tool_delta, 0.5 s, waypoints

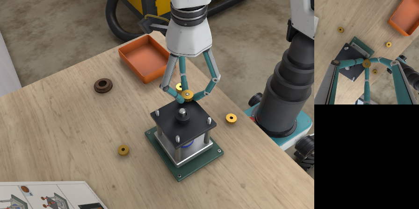R 33 470 389, 0 100 0, 78 0 63, 22, tips 0 -17 198, 16 8 199, -14 10 199. Camera 594, -6 79 61, 100 8 0

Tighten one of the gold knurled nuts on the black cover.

R500500499500500546485t500514495i477493492m517485492
